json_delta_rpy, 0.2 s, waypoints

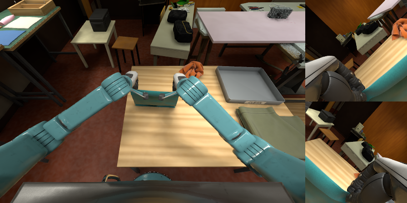R 513 -108 913, 22 -1 -98, 97 -7 22, 0, tips 15 36 125, 22 52 126, 6 50 125. L 527 84 912, 22 -1 -98, -97 6 -22, 0, tips 15 -35 125, 22 -51 126, 8 -50 125. Base. Head 0 55. Camera 140 0 1353, 57 0 -82, 0 -100 0

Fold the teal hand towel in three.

{"right": {"position": {"x": 23.4, "y": -1.0, "z": 17.1}, "rotation": {"roll": 0.0, "pitch": -1.5, "yaw": 0.0}, "thumb": {"thumb_x": 4.1, "thumb_y": 36.4, "thumb_z": -17.8}, "index": {"index_x": -3.4, "index_y": -24.4, "index_z": -12.3}, "middle": {"middle_x": -1.2, "middle_y": -10.3, "middle_z": -6.3}}, "left": {"position": {"x": 23.4, "y": -2.1, "z": 17.1}, "rotation": {"roll": -0.5, "pitch": -1.5, "yaw": 0.0}, "thumb": {"thumb_x": 4.4, "thumb_y": -36.2, "thumb_z": -17.8}, "index": {"index_x": -3.1, "index_y": 23.0, "index_z": -12.1}, "middle": {"middle_x": -3.3, "middle_y": 10.1, "middle_z": -6.3}}, "head": {"pan": -0.1, "tilt": 0.0}}
